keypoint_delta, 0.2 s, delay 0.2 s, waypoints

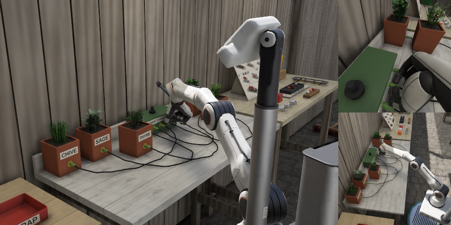R 1 689 1811, -41 89 20, 65 13 75, 0, tips 21 54 153, 26 80 157, 9 64 89, -14 61 80, -32 60 72. Base. Camera 1573, 0 33 95, 100 0 0

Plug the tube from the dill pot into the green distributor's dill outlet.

R496499501500500499500500499t507524486i505475483m500500500r500500500l501499501 B500500499
